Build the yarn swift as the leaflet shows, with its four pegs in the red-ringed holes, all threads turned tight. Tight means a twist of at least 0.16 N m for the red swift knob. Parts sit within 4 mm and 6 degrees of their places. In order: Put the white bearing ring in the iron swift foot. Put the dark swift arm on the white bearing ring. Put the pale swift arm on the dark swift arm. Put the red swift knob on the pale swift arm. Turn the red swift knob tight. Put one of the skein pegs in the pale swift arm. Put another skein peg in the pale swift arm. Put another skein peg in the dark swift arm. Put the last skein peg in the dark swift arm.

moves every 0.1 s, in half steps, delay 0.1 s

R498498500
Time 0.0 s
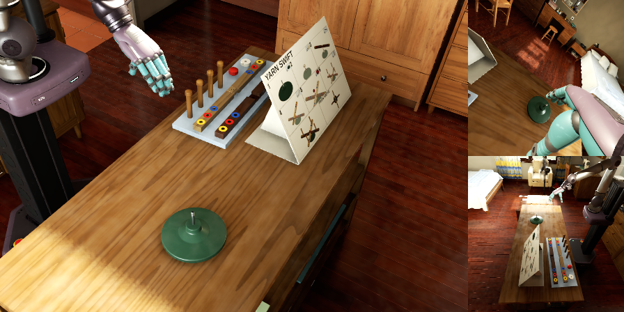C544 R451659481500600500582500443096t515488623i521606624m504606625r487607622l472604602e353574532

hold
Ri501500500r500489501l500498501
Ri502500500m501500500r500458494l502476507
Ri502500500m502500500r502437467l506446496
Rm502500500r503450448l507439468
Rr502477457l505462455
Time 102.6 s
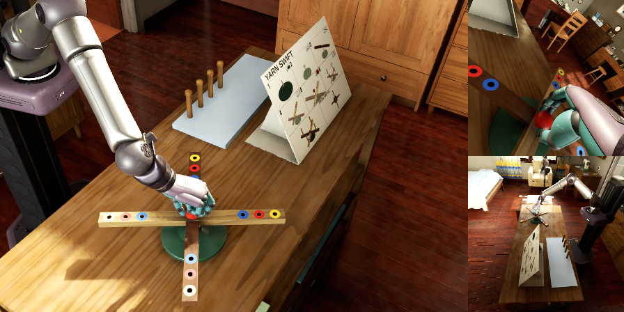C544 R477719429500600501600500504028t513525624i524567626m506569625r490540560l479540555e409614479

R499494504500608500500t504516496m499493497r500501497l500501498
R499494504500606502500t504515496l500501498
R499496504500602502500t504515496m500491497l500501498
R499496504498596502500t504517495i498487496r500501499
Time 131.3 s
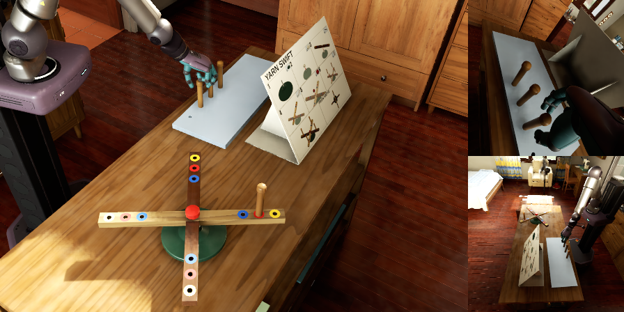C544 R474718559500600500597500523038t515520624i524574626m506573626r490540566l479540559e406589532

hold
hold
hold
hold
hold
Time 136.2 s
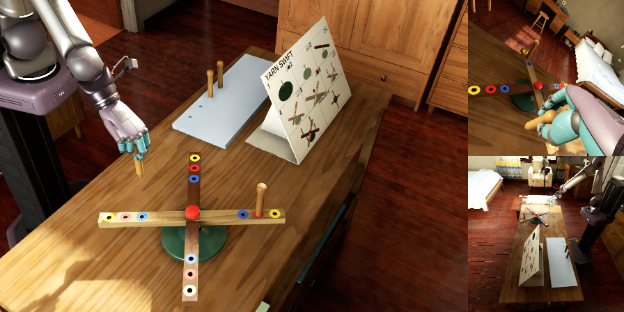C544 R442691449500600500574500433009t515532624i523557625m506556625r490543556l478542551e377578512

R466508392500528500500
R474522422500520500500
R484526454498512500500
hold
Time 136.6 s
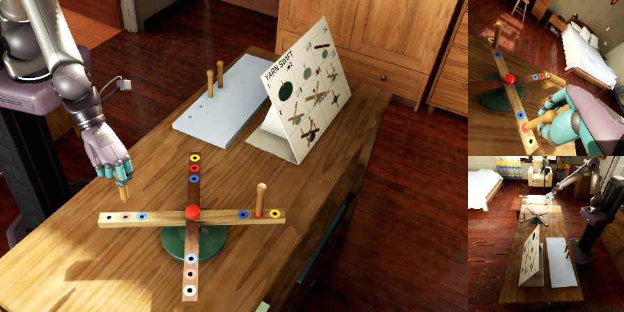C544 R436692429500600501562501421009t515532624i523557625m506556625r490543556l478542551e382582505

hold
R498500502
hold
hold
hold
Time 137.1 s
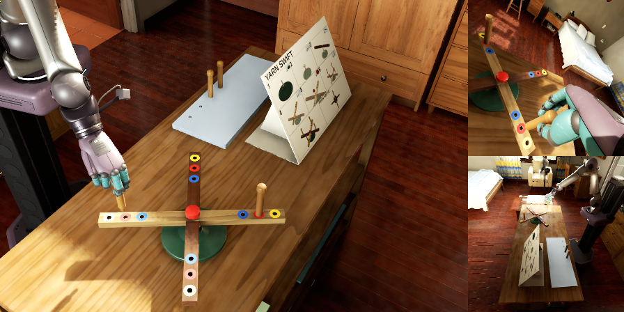C544 R435694426500600500560500420009t515532624i523557625m506556625r490543556l478542551e383583503

hold
R497498504
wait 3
R498510502500500498500
R498520502
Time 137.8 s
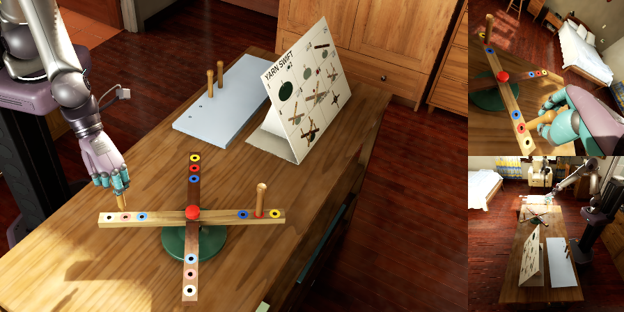C544 R435694427500600500560500420009t515532624i523557625m506556625r490543556l478542551e383583503

R498528500
R500526500500500498500
R500524500
R498522502
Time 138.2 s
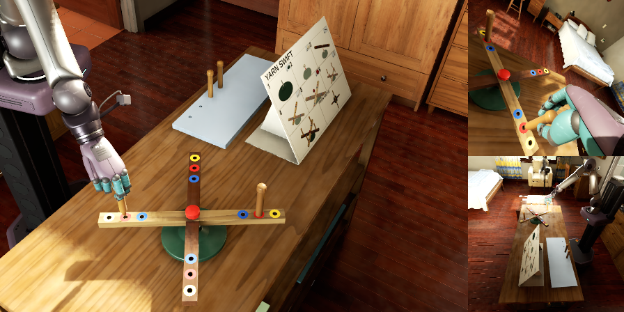C544 R436699427501600500560500420009t515532624i523557625m506556625r490543556l478542551e383584499

R498520502
R498518502
R498512502
hold
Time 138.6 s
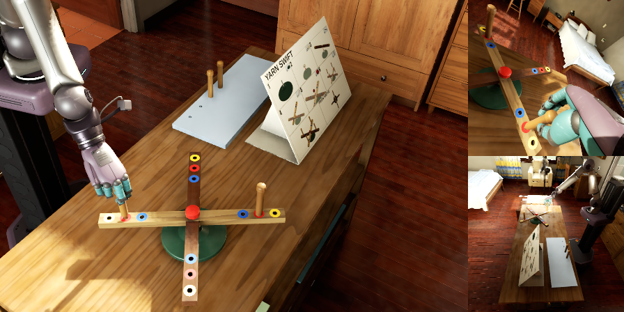C544 R435703427501600500560499420009t515532624i523557625m506556625r490543556l478542551e382586496

hold
R498500502
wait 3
R494506501501500494500t501518494i498489496m500492497
R490510500500500490500t501519493m500491496
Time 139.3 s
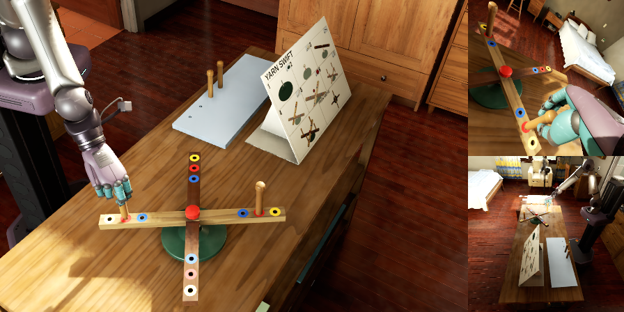C544 R436703427501600500560500420009t515532624i523557625m506556625r490543556l478542551e382586495

R488516500500500490500i498488495
R494518501
R498524502
R499524504
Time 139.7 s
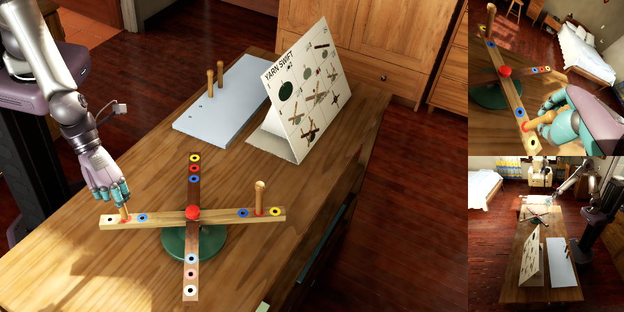C544 R434705427506600500560497420009t514533624i524556625m506556625r490543556l478542551e376587489

R499520504
R500510502
R502500502501500504500
R504490503501500506500t503519493i497490496
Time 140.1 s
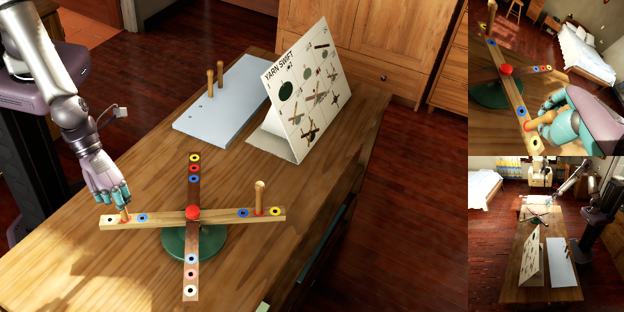C544 R434708427506600500560496420008t513533623i524556625m506556625r490543556l478542551e375588487

R506486503500500508500
R506486501
R504490501499500504500
R500494500
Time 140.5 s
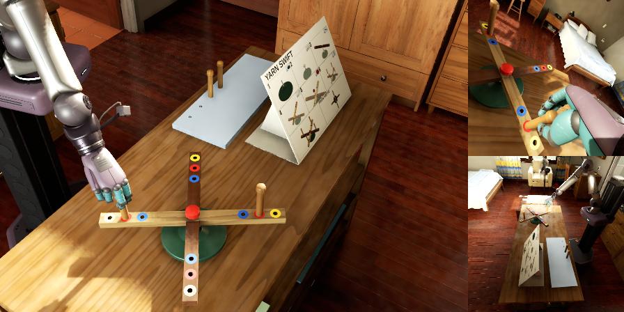C544 R435706427503600500560499420009t514533623i523557625m506556625r490543556l478542551e380587492

hold
hold
hold
Rt502510497i499494498m500495498
Rt501500500i500499500m500499500
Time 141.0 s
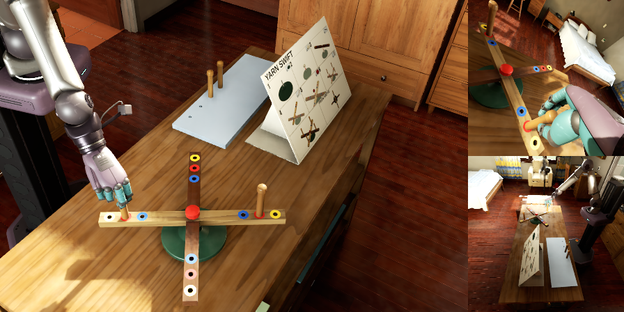C544 R436706427502600500560499420009t514533623i523557625m506556625r490543556l478542551e382587493

Rt500498500i500502500m500502500
Rt500496500i500504500m500504500
Rt500491500i500512500m500514500r500499502l500499501
Rt501487500i500516499m500517499r500496503l501498505
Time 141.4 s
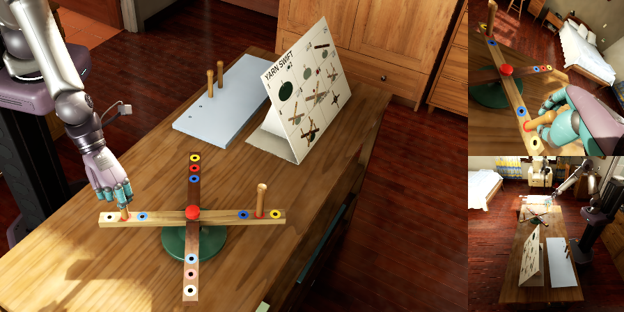C544 R435706427502600500560499420014t514530624i524559625m506558626r490543556l478542551e382587493

Rt501493501i500512500m500512500r500499505l500499503
Ri500505500r500499504l501498505
Rr499501505l501499504
Rm500499500
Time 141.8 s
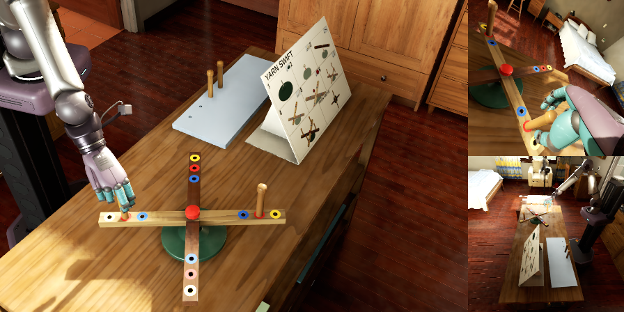C544 R435706427502600500560499420039t514520624i524574625m506574625r490541560l478540555e382587493

Rr500500503
Rr500500502l500500501
R498486502l500500501
R498462502r500499501
R499434504r500499501
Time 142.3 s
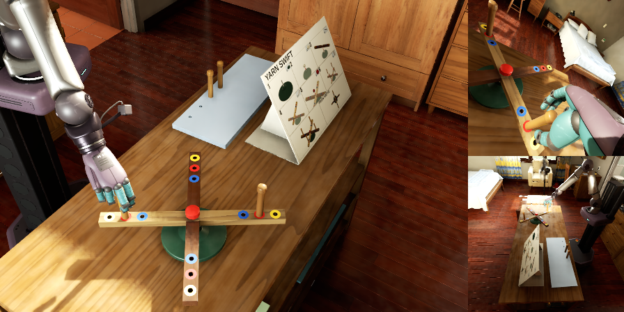C544 R435705427502600500560499420038t515520625i524573625m506573625r490541565l479539559e382587493

R500406508
R508408532
R521428571
R532460608
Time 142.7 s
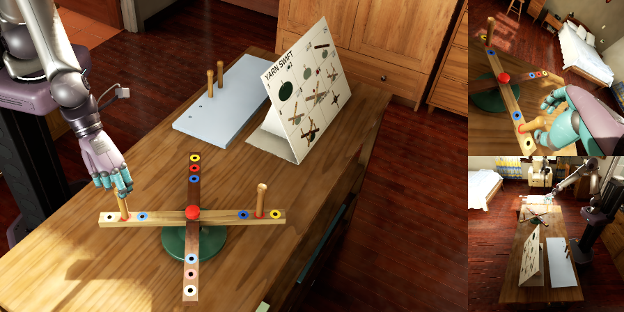C544 R436694427502600500560499420038t515520625i524573625m506573625r490540566l478539559e382582504

R540486632
R542500639500498500500
R542508639500494500500
R544510639500488500500
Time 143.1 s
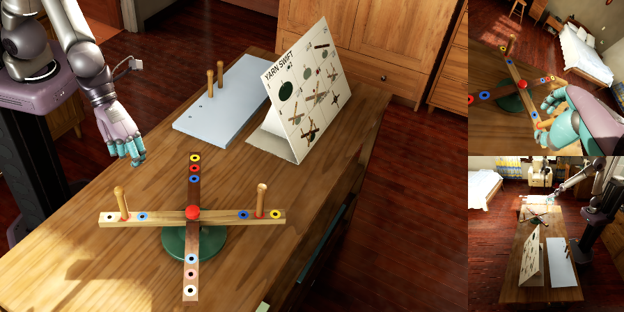C544 R442688448502600500560499420038t515520625i524573625m506573625r490540566l478539559e383578522

R544512641500482500500
R544512643500476500500
R543512645500470500500
R543512645500464500500
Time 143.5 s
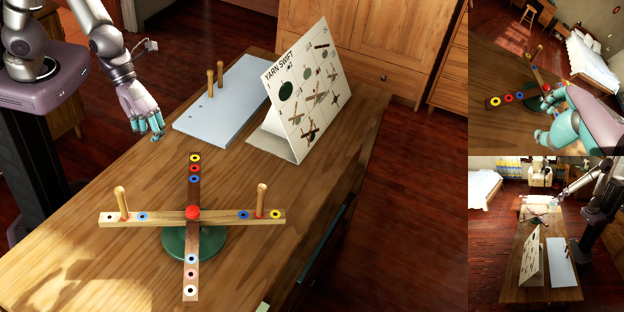C544 R450690472502600500567499425038t515520625i524573625m506573625r490540566l478539559e383578536

R545512645500458500500
R543512645502454502500
R543512645502452502500
R544510643500450500500
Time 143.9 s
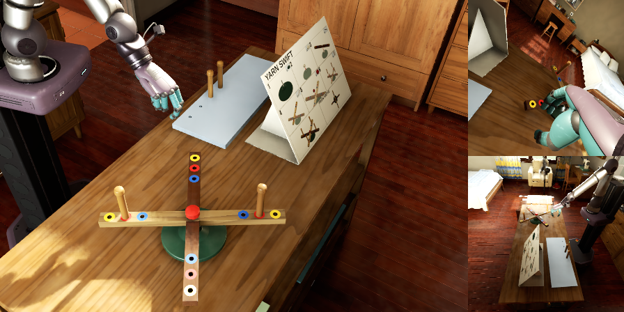C544 R457692494502600500580498440038t515520625i524573625m506573625r490540566l478539559e380578543

R544510643500450500500
R544510643500450500500
R542510643502450500500
R542512643502450500500
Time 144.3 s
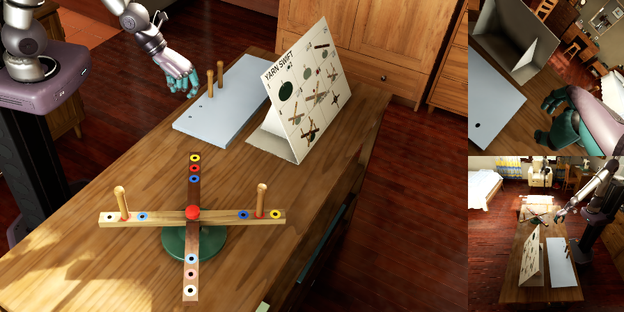C544 R466694521501600499595499469038t515520625i524573625m506573625r490540566l478539559e380578544

R542512641502450500500
R540514638502450500500
R539516634502452500500
R538520628502454498500
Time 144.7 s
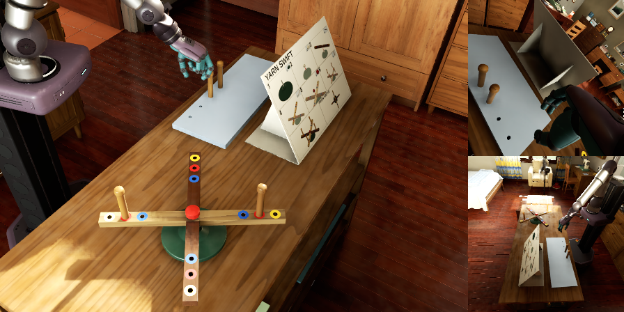C544 R473697546500600500600500499038t515520625i524573625m506573625r490540566l478539559e386580543

R538524621502458498500
R531530604500464500500
R522534578500472500500
R513532547500482500500
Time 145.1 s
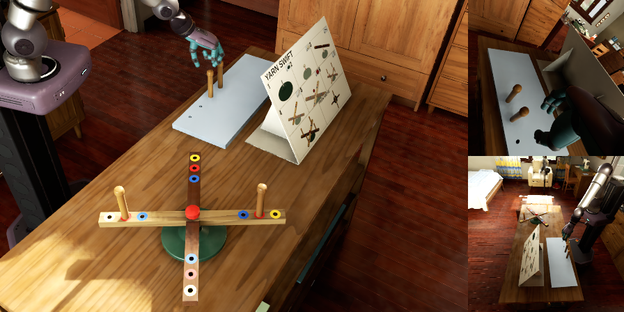C544 R479700565500600500598500522038t515520625i524573625m506573625r490540566l478539559e396584543

R506520522
hold
hold
hold
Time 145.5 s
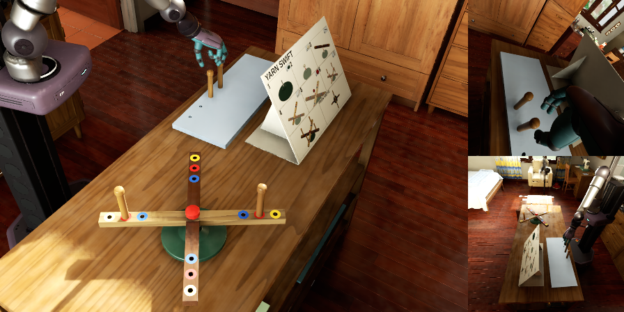C544 R482705574500600500595501532038t515520625i524573625m506573625r490540566l478539559e401587543

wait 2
R496498497
hold
R497498495
hold
R498498498
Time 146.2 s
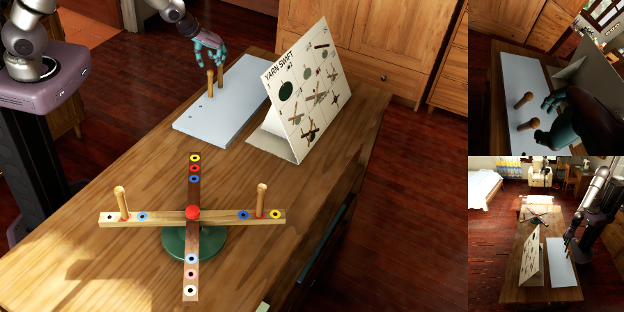C544 R482705573500600500595500532038t515520625i524573625m506573625r490540566l478539559e401587543

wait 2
R498518500
R498540500502500498500
R498560500
R498566500
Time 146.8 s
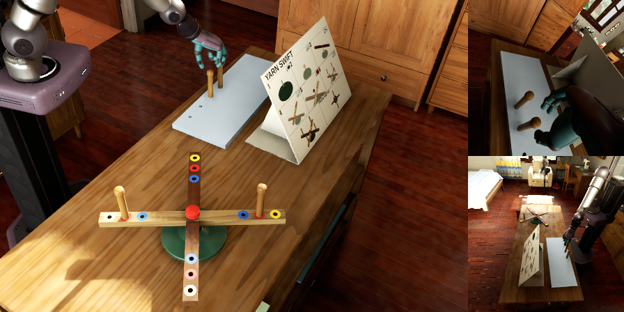C544 R482708573500600500595500532038t515520625i524573625m506573625r490540566l478539559e403588543

R496564499
R496556499
R496536499
R498516500
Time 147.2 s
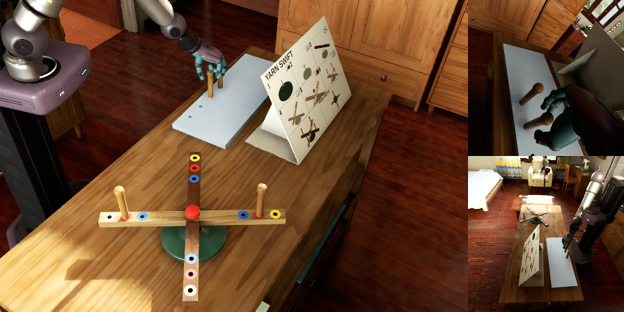C544 R482718573500600501595500532038t515520625i524573625m506573625r490540566l478539559e411593544

hold
hold
hold
Rt500506500i500496500m501495500
hold
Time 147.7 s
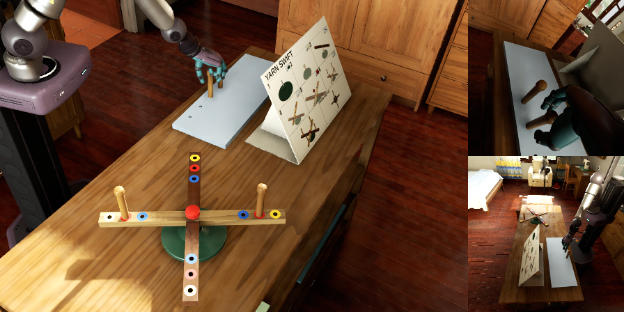C544 R482721574500600501595500532038t515520625i524573625m506573625r490540566l478539559e413595545

Rt500506500i500496500m500495500
Rt500505500i500496500m500494500
Rt500505500i500496500m500495500
Rt500505500i500496500m500494500
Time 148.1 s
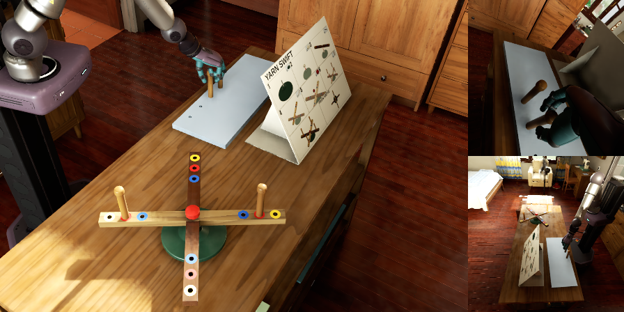C544 R482721574500600501595500532024t515528625i524568625m506566626r490540566l478539559e413595545

Rt500505500i500496500m500494500
Rt500505500i500496500m500494500
Rt500503500i500496500m500497500
Rt500500499i500496500m500500499
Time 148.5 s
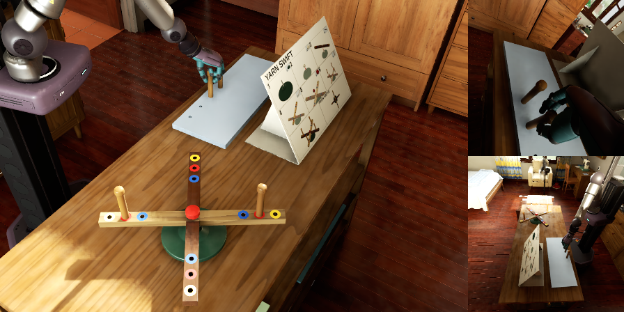C544 R482721574500600501595500532014t515532625i524563625m507560626r490540566l478539559e413595545

Ri500495500
Ri500495500
Ri500497500
Rt501507499i499499499m500497499
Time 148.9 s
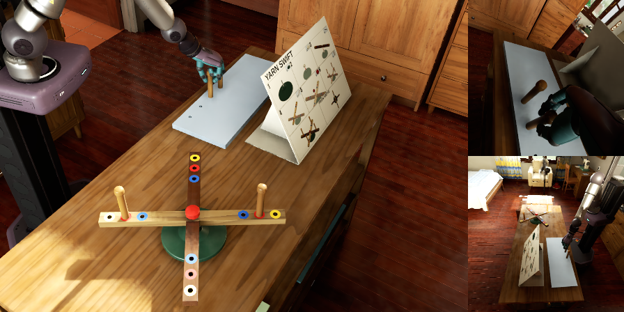C544 R482721574500600501595500532013t515531624i524558626m507560625r490540566l478539559e413595545

Rt501510498i499498499m500496499r500500497l500500497
Rt501508498i499499499m500497499l501500497
R498484498t501507498i499497499m499496499r500500497
R498462498t501508497i499496498m499495498r500500497l501501498
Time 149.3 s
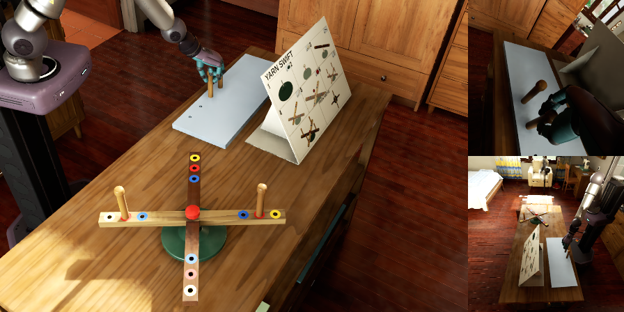C544 R482721574500600501595500532011t515533624i524559625m507560625r490540563l479539557e413595545

R497428495t500509497i499495498l501500498
R497400493r500500497l500500498
R498382481500504500500r500500497l500500498
R497376463500506500500l500500498
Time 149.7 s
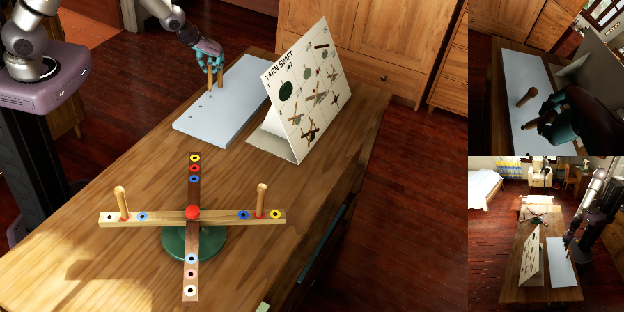C544 R482709573500600501595499532011t515533624i523559625m506559625r490540560l479540554e406590543

R498382438500512500500
R496396414500516500500r500501498l500501498
R497416391500520500500
R496438373500522500500
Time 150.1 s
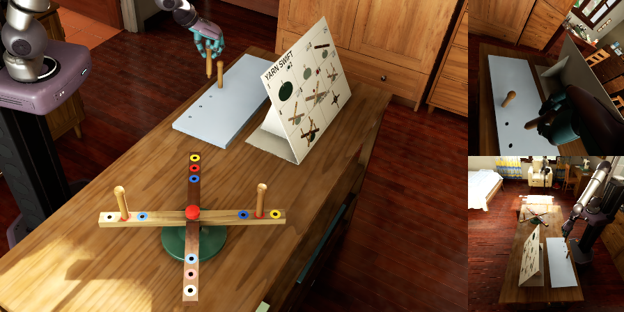C544 R482692564501600501597499526011t515533624i523559625m506559625r490540558l479540552e392581537

R495460358500526500500m500495498r500501499l500501499
R495478348500528500500
R493490346500528500500
R494496344500528500500t500509498r499502499
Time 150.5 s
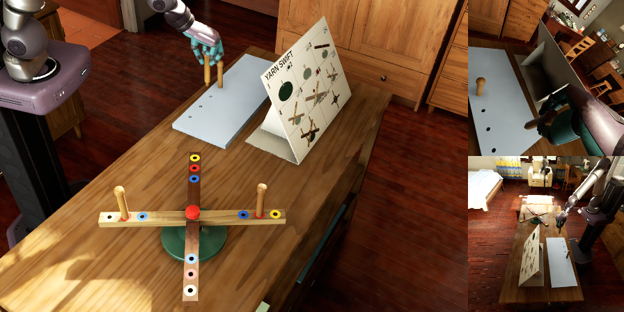C544 R481683542501600501599499512011t515533624i523559625m506559625r490541556l478542551e384578530

R494498342498528500500
R494498342498528500500
R494498342500530500500
R494498344500530500500
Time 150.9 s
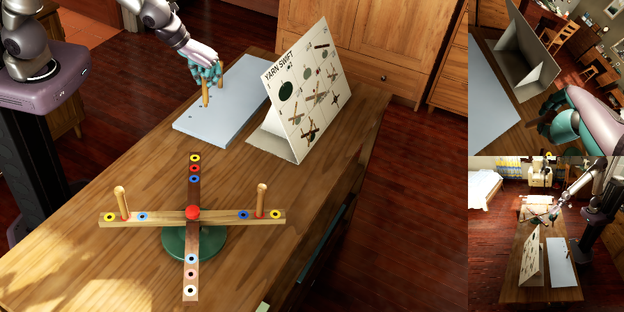C544 R481683515501600500600499495011t515533624i523559625m506559625r490543556l478542551e383578523

R494498344500530500500
R494498344498528500500
R496498344500528500500
R496500344500528500500
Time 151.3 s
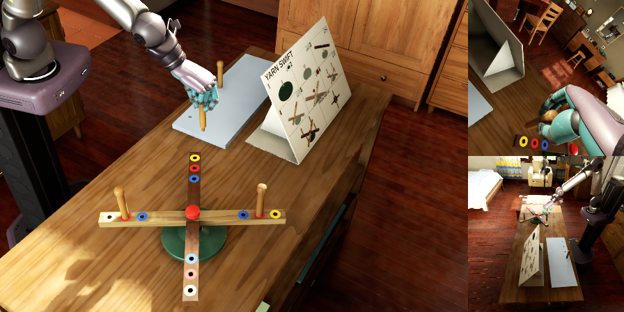C544 R480683485501600500597499476011t515533624i523559625m506559625r490543556l478542551e385580516

R496500344500530500500
R494498344498530500500
R494498344498530500500
R494498344498528500500
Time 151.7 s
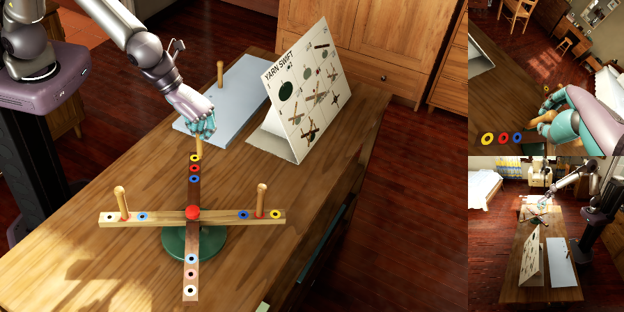C544 R480683458501600501591500459011t515533624i523559625m506559625r490543556l478542551e390584508

R496498344498528498500
R494498344500528498500
R495500346500530498500
R494502350500528500500
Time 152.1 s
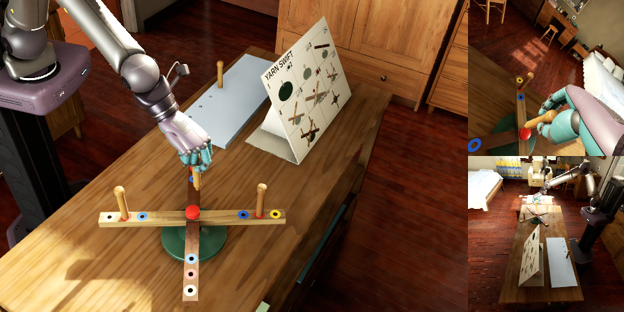C544 R480683431501600501583499444011t515533624i523559625m506559625r490543556l478542551e396590498

R496506353498528500500
R495510356498526500500
R494520362498526500500
R494532373498524500500t500511496i499494498m500494497
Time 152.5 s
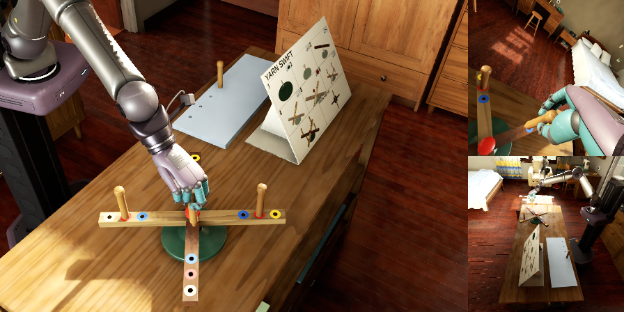C544 R479684405501600501573500432011t515533624i523559625m506559625r490543556l478542551e403601488

R495542399498520500500t500513496m500493497
R497550434
R498542467498508500500i499494498
R498526487t500508498i500496499m500495498
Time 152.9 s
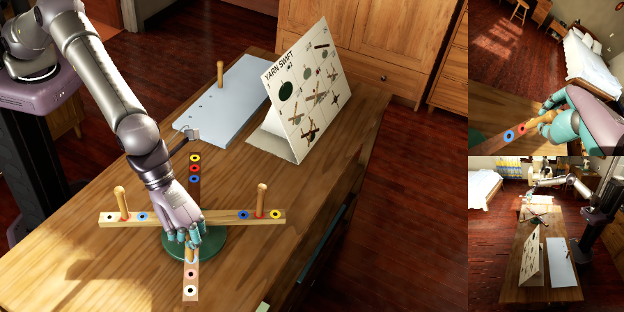C544 R479692388501600500565500424010t514534624i523559625m506559625r490543556l478542551e408615477

hold
hold
Rt500509497
hold
